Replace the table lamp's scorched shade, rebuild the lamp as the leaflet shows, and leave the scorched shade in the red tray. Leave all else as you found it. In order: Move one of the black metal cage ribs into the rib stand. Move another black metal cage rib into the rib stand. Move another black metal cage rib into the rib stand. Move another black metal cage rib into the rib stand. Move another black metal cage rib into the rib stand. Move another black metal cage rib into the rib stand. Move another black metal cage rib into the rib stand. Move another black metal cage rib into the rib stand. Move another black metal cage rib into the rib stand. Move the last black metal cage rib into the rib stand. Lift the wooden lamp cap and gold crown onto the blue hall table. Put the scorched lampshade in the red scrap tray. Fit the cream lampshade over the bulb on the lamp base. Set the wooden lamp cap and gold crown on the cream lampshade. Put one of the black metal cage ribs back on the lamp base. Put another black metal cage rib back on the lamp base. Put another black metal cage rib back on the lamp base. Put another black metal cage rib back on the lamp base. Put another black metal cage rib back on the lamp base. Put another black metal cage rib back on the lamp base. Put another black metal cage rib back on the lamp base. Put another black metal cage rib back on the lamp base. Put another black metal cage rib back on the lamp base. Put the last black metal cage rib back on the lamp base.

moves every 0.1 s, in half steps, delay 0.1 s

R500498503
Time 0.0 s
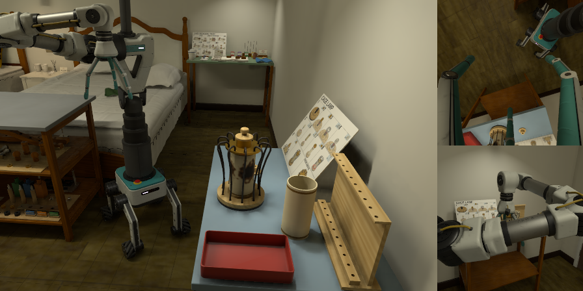C525 R397589557501600500582499558175t500404700i583548700m417548700e311531546

R500494503
R502486504e493506499
R502474504e497504497
R500462506e500498497
R499450504e500490497
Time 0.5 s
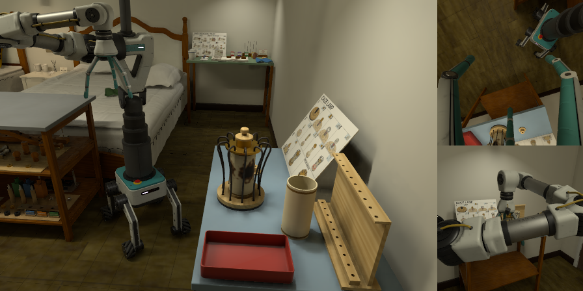C525 R397587557501600500582499558175t500404700i583548700m417548700e311530545

R500438503499500499500e500478500
R500434503e497468503
R502436504e497460506
R502444504e497460506
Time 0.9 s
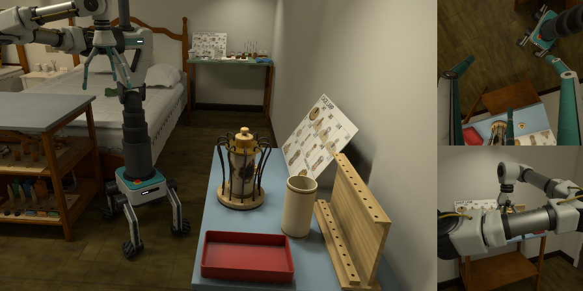C525 R397577557501600500582499558175t500404700i583548700m417548700e312525545

R502446504e497462503
R502446504e496462504
R500444503e496458504
R500438503e497456503
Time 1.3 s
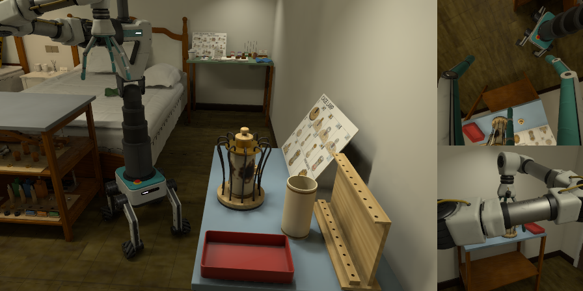C525 R397569557501600500582499558175t500404700i583548700m417548700e312520545

R501438501e497454503
R503438503e497454503
R502440504e497454503
R502440504e497454503
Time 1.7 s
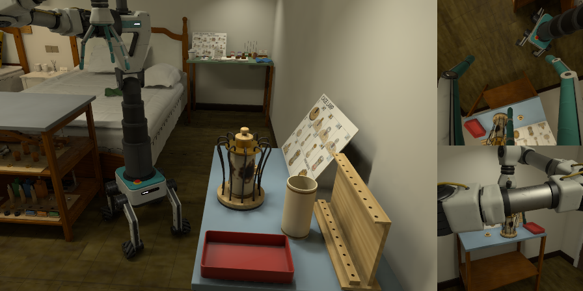C525 R397558557501600500582499558175t500404700i583548700m417548700e313510546

R500438503e497456503
R500442503e496458502
R500442503e497458500
R500442503e497458500
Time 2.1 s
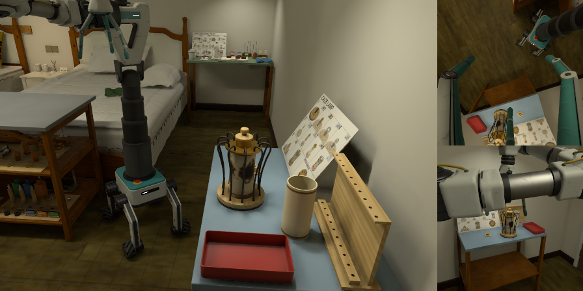C525 R397550557501600500582499558175t500404700i583548700m417548700e313504546

R503440503e500456500
R503440503e500456500
R502440504501500501500e499456499
R500444503e499460499
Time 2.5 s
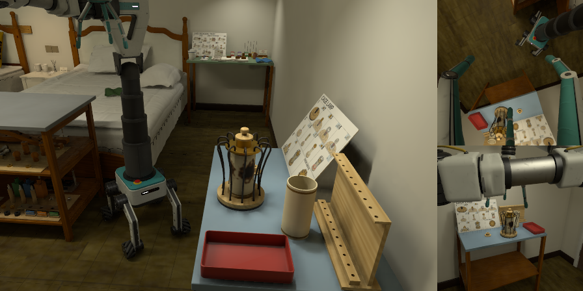C525 R397539557501600500582499558175t500404700i583548700m417548700e315495545

R500452503e497466500
R502464504e496482499
R502478504e496498499
hold
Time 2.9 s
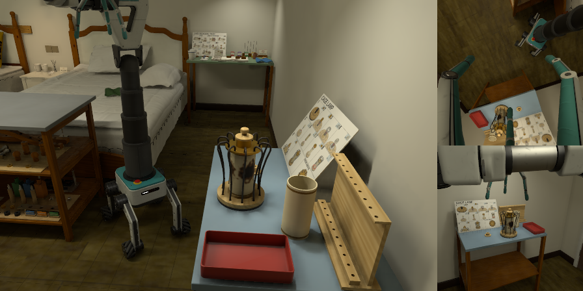C525 R397532557501600501582499558175t500404700i583548700m417548700e316490545

hold
hold
hold
hold
B502498502
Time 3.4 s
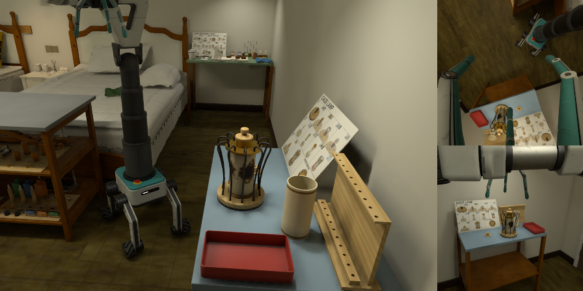C525 R397531557501600501582499558175t500404700i583548700m417548700e316491544

B505493505
B509488509
B512484512
B516480516
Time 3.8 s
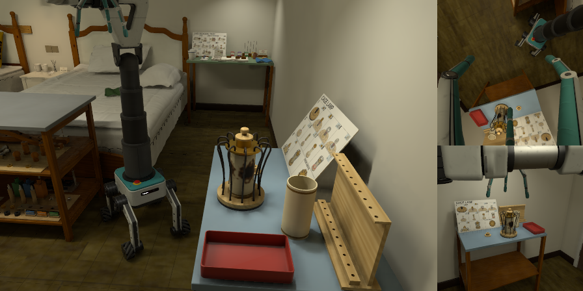C525 R398531554501600500581499559175t500404700i583548700m417548700e317491538

B519475520
B522471523
B526468526
B529464529
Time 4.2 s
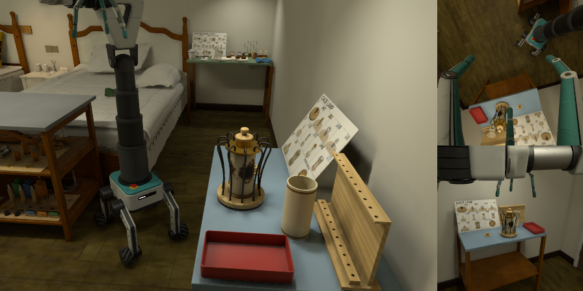C525 R401531541501600501577499564175t500404700i583548700m417548700e321491519

B532461531
B534457534
B537454537
B540451539
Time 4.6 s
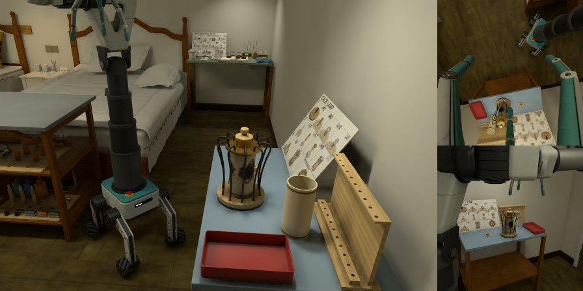C525 R406531525501600501572499570175t500404700i583548700m417548700e327491499

B542449541
B544447543
B545446545
B547444546
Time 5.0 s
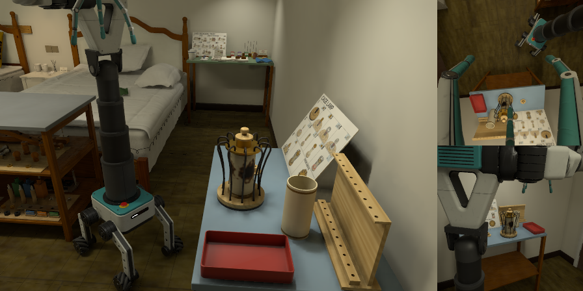C525 R418531498501600501561499579175t500404700i583548700m417548700e346491458

B548442547
B549441548
B549441548
B549440548
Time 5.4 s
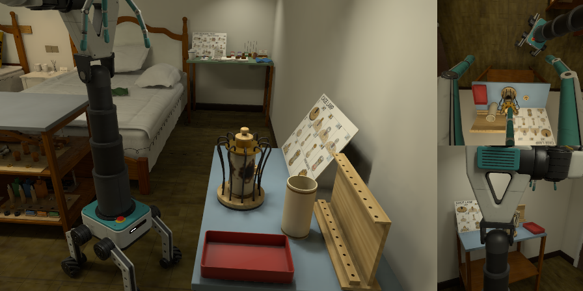C525 R434531473500600501550499587175t500404700i583548700m417548700e368491424

B549440548
B549441548
B549442548
B548443547
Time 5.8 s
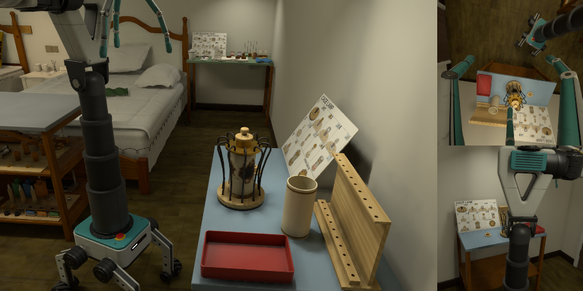C525 R453531450500600501537499593175t500404700i583548700m417548700e395491392

B546444545
B544446544
B543448543
B541450541
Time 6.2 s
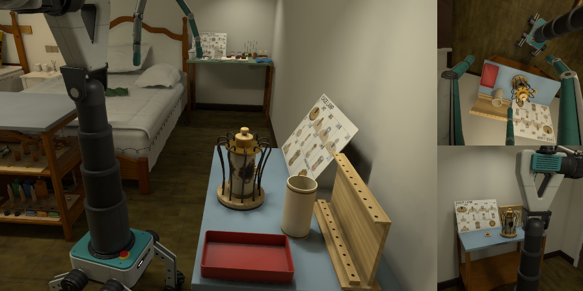C525 R474531432500600501525499597175t500404700i583548700m417548700e424491367

B539452538
B536455536
B534458534
B531462531
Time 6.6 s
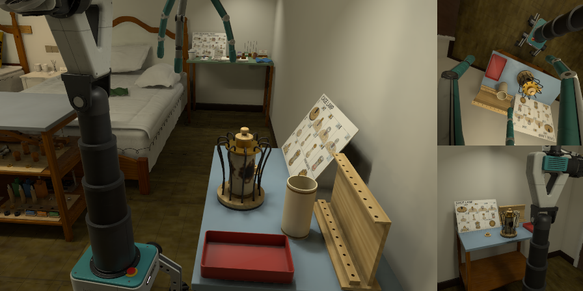C525 R493531418500600501514499599175t500404700i583548700m417548700e450491349

B528465528
B525469525
R496496504499500499500 B521473522
B518477518
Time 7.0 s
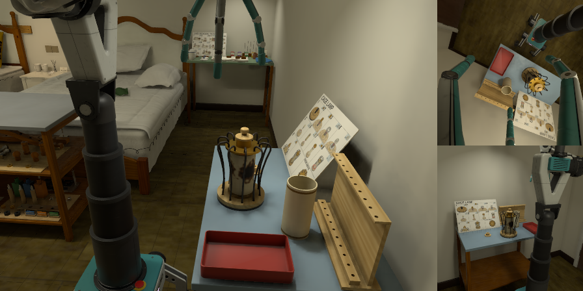C525 R508531410500600501506499600175t500404700i583548700m417548700e470491338

B515481515
B511485511
B507490508
B504495504
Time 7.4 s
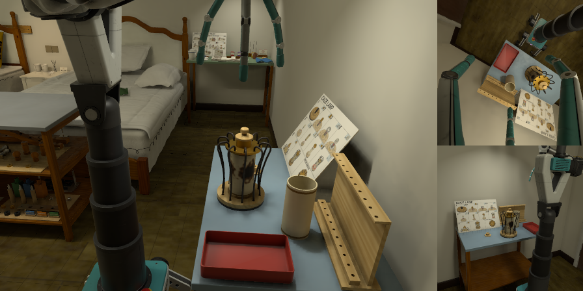C525 R516531405500600501502499600175t500404700i583548700m417548700e479490333

hold
hold
hold
R497498503
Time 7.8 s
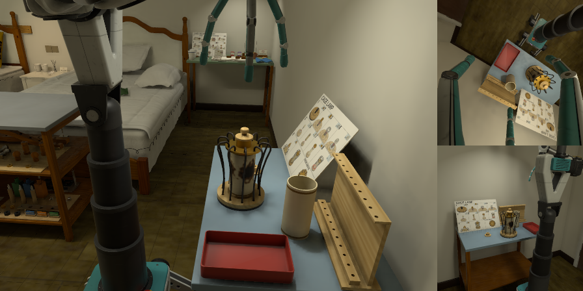C525 R516531406500600500501500600175t500404700i583548700m417548700e480490333

hold
hold
hold
hold
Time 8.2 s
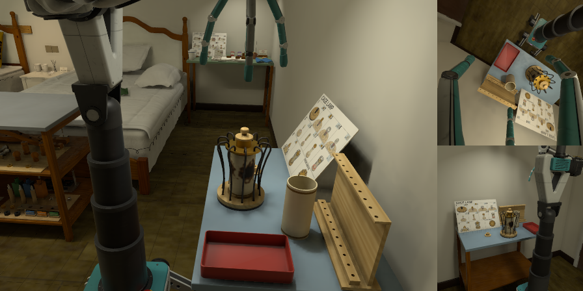C525 R516531405500600501501499600175t500404700i583548700m417548700e479491332

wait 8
R496500507501498501500
R492504517506494503500
R487508529512488505500
R482512541519482506500e487508494
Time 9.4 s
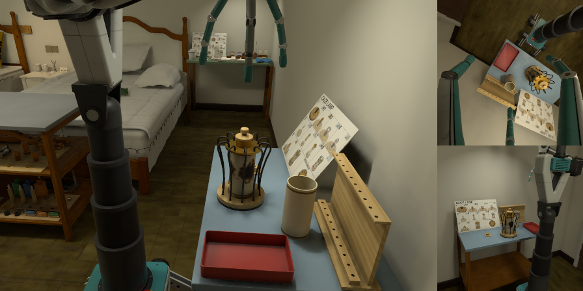C525 R516532406500600502501498600175t500404700i583548700m417548700e479491332

R476514554525478509500e485512489
R470516567532474510500e484512491
R465516581537470512500e487516491
R461514591543468512500e485520489
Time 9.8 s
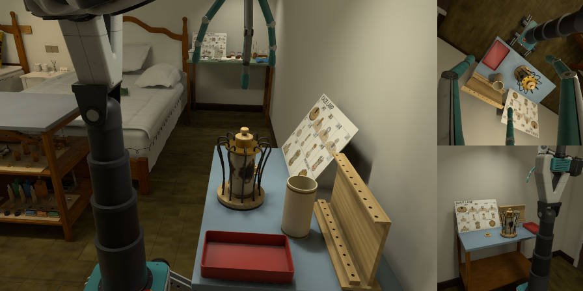C525 R512534416493599516488484598175t500404700i583548700m417548700e478493332

R456506600550466513500e484522488
R452496607559468512500e481530485
R451486615566472513500e478530486
R455474619573476512500e478532486
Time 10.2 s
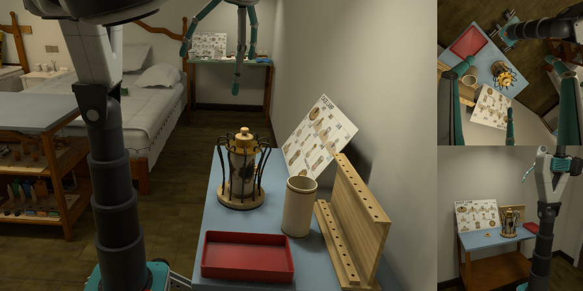C525 R504535434481590540472456585175t500404700i583548700m417548700e477497331

R465462619577482510500e474530484
R479448616580492507500e471532485
R499438609581502506500e469532483
R521436599581514506500e470536486
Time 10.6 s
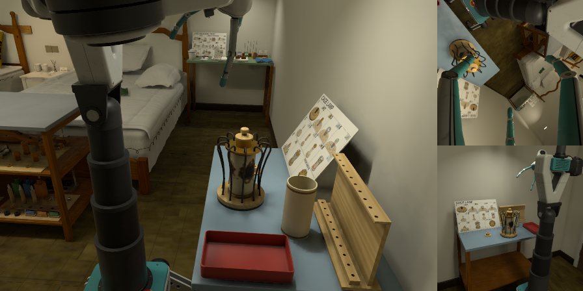C525 R498529453471569567468427561175t500404700i583548700m417548700e476500330

R544436583576530511500e464534481
R561434558567548528500e449528476
R584430532557564541500e442512472
R610424512551570545500e449502476
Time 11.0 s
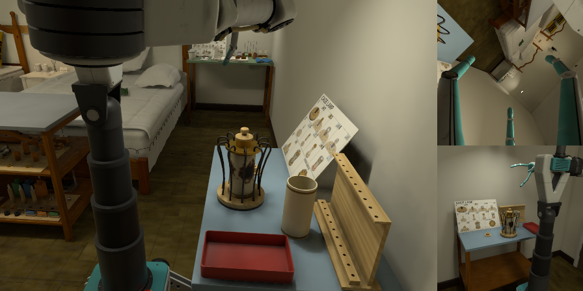C525 R506514469481528594483405525175t500404700i583548700m417548700e470505327

R639436495541574545500e461498481
R658460480531576544500e468502485
R664498461519578544500e477496490
R666520456506576538500e493496496
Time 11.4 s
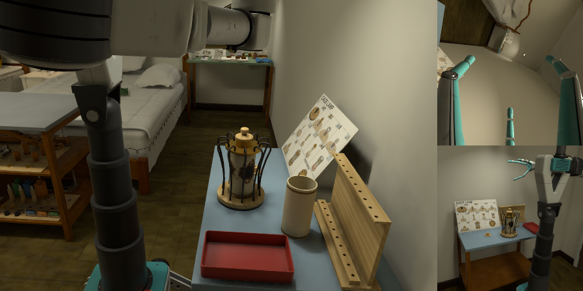C525 R531503469517506598514401503175t500404700i583548700m417548700e466504325

R671526460491570525500e519490506
R667524470475562513500e549482523
R652530478461554511500e563476532
R622546481448544513500
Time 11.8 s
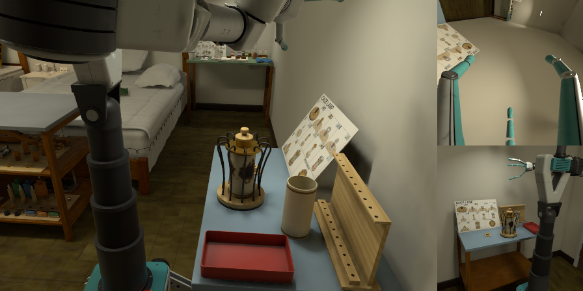C525 R558507462547512587527404499175t500404700i583548700m417548700e470502327

R584556481441532517500e560462538
R551570482436522520500e557462538
R520576483433510526500e554466538
R492576485431500529500e553454542
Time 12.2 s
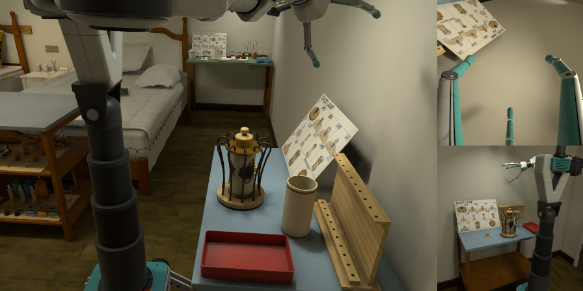C525 R577520456561544566538411524175t500404700i583548700m417548700e483495335

R465572485431490532500e549450544
R442564483431482532500e543450542
R425554481434476535500e539450540
R417542479437472535500e536452541
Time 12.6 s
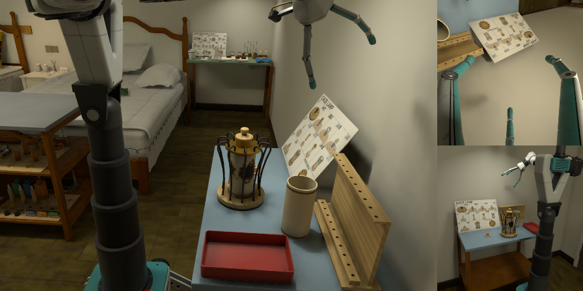C525 R571534452548575546549434557175t500404700i583548700m417548700e491487342

R411530476442468534500
R409520475447466533500
R409510475452464532500
R415502475458466529500
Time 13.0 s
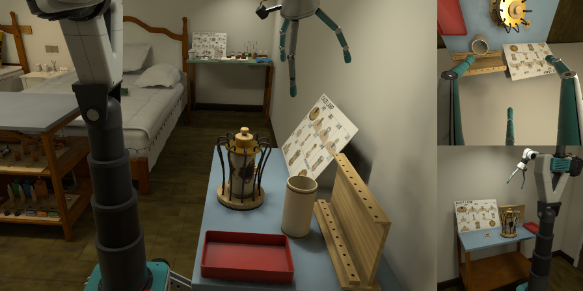C525 R555541446526593525546465582175t500404700i583548700m417548700e495480348

R422496476463468529500
R432492477469472526500
R442490480474476523500
R454490485480480517500
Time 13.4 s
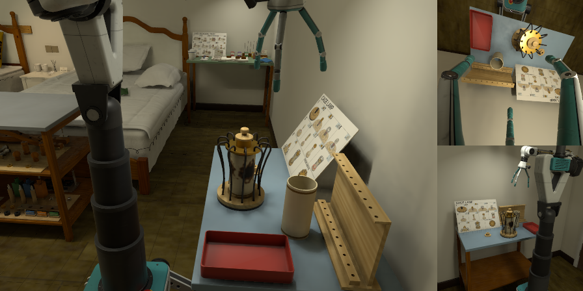C525 R542541440508599509533489594175t500404700i583548700m417548700e498475353

R464490489484484512500
R477494493
R486496498
R494498500497498503500
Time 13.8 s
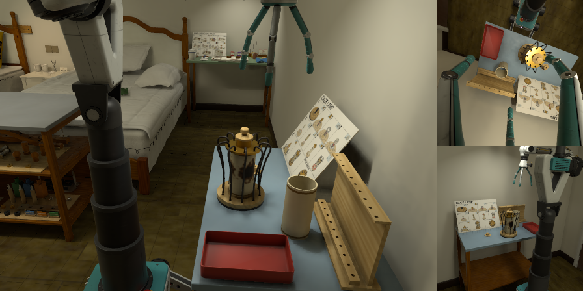C525 R536540438501600501525499597175t500404700i583548700m417548700e499473354

hold
hold
hold
hold
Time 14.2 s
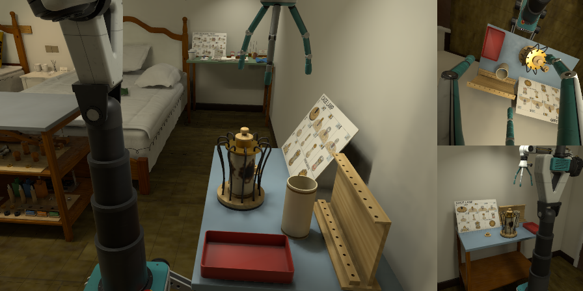C525 R536540438500600500525500597175t500404700i583548700m417548700e499473355

hold
R496496504
R495496506
hold
R496496504
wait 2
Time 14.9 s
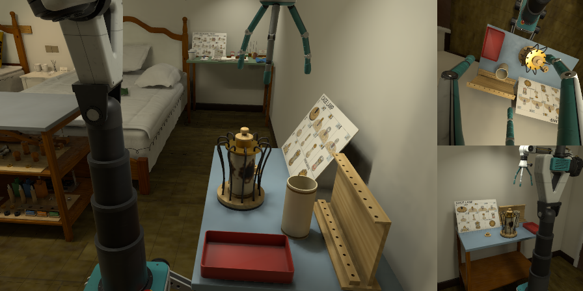C525 R535540438500600500525500597175t500404700i583548700m417548700e499473355

R495500509t500502501i497499501m503499501
R489504515t500510503i487493504m513493504
R483508525t500504500i496498500m504498500
R479510532t500504498i498498498m502498498
R475512540t500506498m502498497
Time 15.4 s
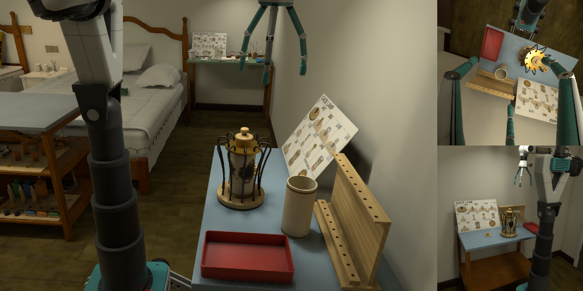C525 R534541440500600500525500597162t500411702i575543702m425543702e500473356

R473514543t500509502i489493503m511493503
R473514543t500501500i499499500m501500500
R473516543t500503499i496498499m502499499
R471514544t500508499i495497498m505498498
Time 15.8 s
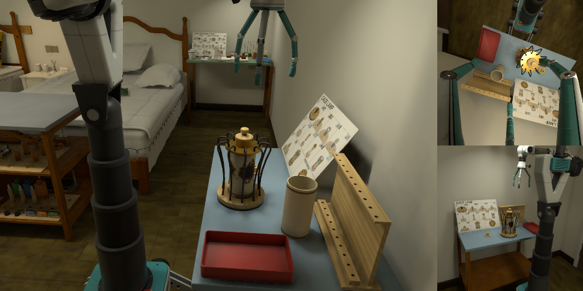C525 R530543446500600500525500597153t500416700i572541701m429541701e503473361

R471514544t500511500i492495499m508495499e514500520
R473514545t500512500i490495500m510494500e514496523
R473516543t500507500i491495501m509495501
R473516543t500521500i472484500m527484500
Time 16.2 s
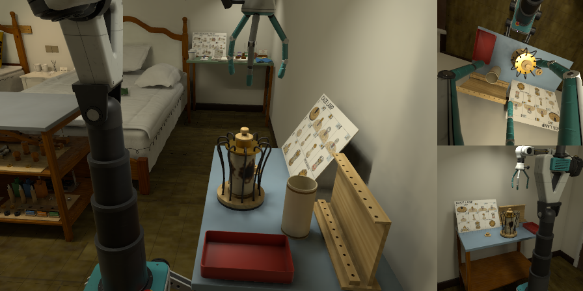C525 R526546452500600500525500597132t500428700i563536699m438536699e506473364

R473518543t500502500i498499500m502499500
R474520541t500503499i501501499m499500499
R474522541t500503499i503502499m498501499
R475524540t500512500i492495500m506497500
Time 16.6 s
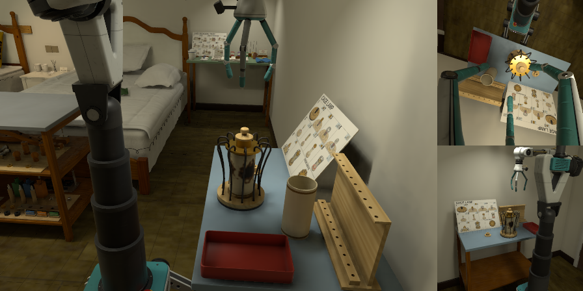C525 R522550460500600499525501597110t500439699i553531700m447530700e510473371

R474526538t500512500i490494500m510495500
R475530537t500505500i490494500m510495500
R476532535t500506500i495497500m505497500
R479534532t500505500i496498500m504497500
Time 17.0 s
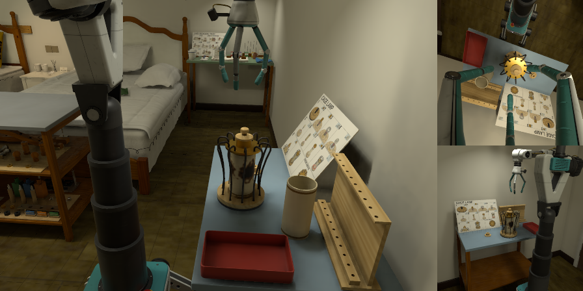C525 R518554466500600499525501597083t500451699i541524700m459524700e513475377

R480536531t500507497i494496492m506496492
R483538528t500510482i490494478m510494478
R483540525t500512489i489494496m510494496
R486542522t500519492i480489496m520489496
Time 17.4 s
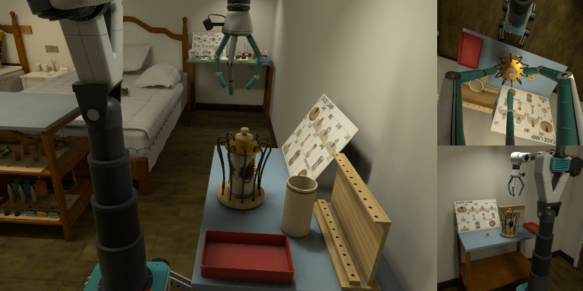C525 R515561470500600499525501597058t500463688i530517685m470517685e515479381

R485544519t500501492i499499489m501499489e509524511
R488546516t500501481i499499478m501499478e508522510
R489548515t500501484i503502484m497502484
R491548513t500508492i496498493m505498493
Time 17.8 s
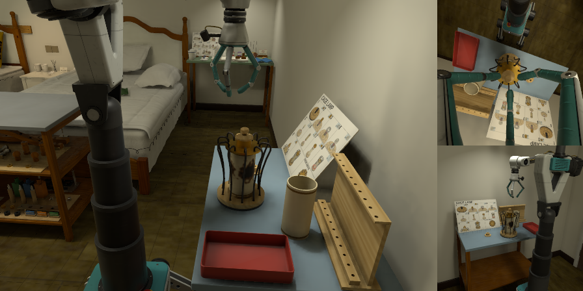C525 R513568473500600500525500597042t500471671i523513671m477513671e517482384

R493548510t500507499i494497499m506497499
R493548507t500505500
R495548506t500502499i499499499m501499499
R496534504t500507496i493496496m507496496
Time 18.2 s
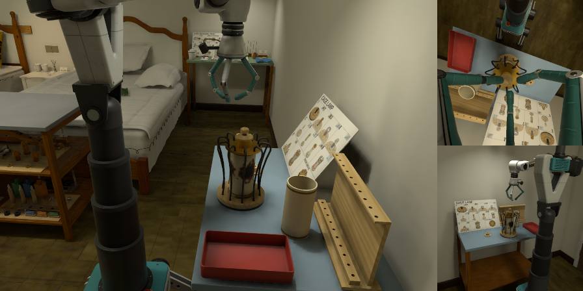C525 R513575474500600499525501597028t500480668i517510668m483510668e518486385

Rt500502500i498499500m502499500
Rt500502499i496498499m503498499
Rt500498502i502501502m498501502
hold
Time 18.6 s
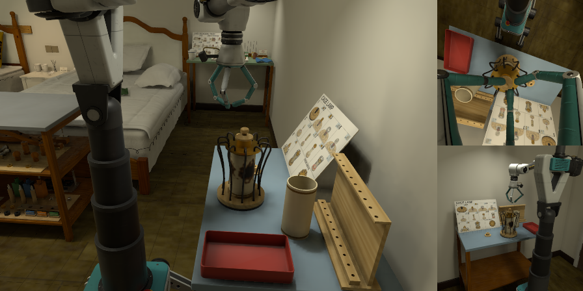C525 R512580475500600500525500597021t500483667i514508667m486508667e518489386

hold
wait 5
R495480509
R488470516
R479504529500502497500
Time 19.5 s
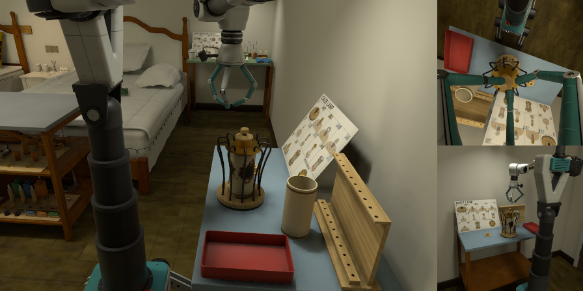C525 R512578475500600500525500597022t500482667i515509667m485509667e518488386

R474558535498502493500
R479608527498504490500e515560540
R492624515498504487500
R497606503
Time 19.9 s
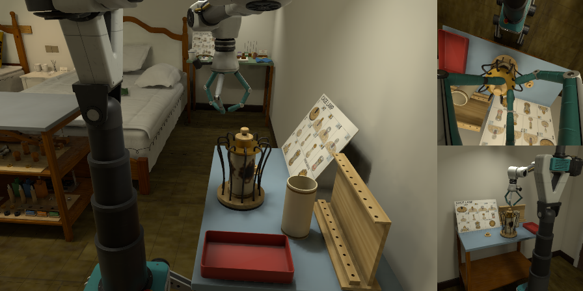C525 R510591479504600498527500596023t500482667i515509667m485509667e521495394

R499578499
R500550500
R499532501
hold
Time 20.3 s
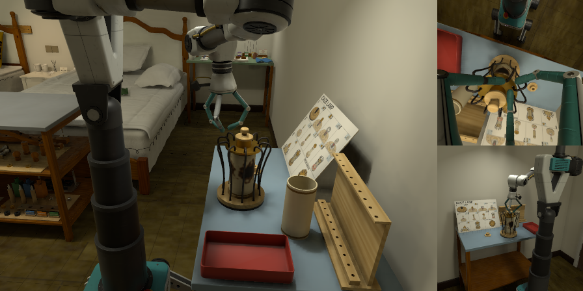C525 R510602479506600498527500596023t500482667i515509667m485509667e521502395

hold
hold
hold
R497512503
R496524502
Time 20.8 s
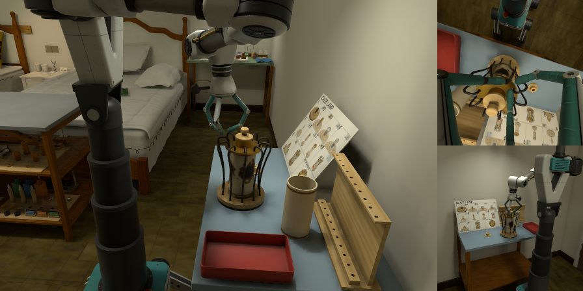C525 R510603479507600499527500596023t500482667i515509667m485509667e521503395

R496528502
R497522500t500503500i498499500m502499500
Rt500505500i496498500m504497500
Rt500505500i496498500
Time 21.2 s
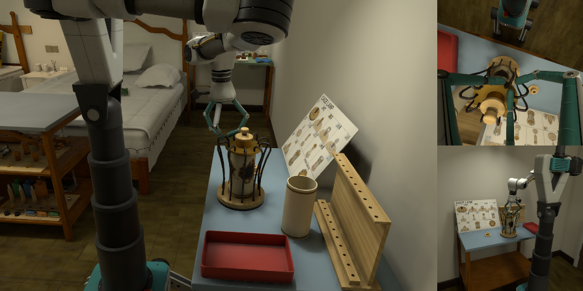C525 R510607479506600498527500596018t500485667i513508667m487508667e520506395

R497500503t500505500i496497500m504498500
Rt500505500i496497500m504498500
Rt500505500i496497500m504498500
Rt500501500i499500500m500499500
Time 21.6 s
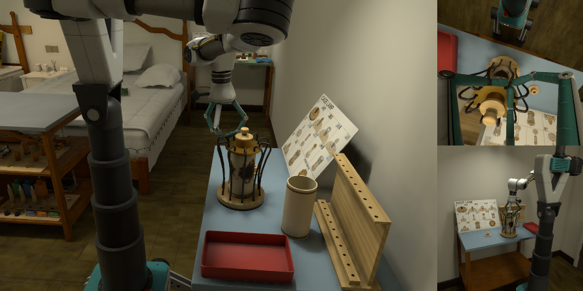C525 R510607479507600499527500596008t500490668i509505668m491506668e521506395

Rt500508494i490494493m509494493
Rt500517487i481488485m519488485
Rt500522483i476485480m525485480
R499496501t500518487i479486482m522486482
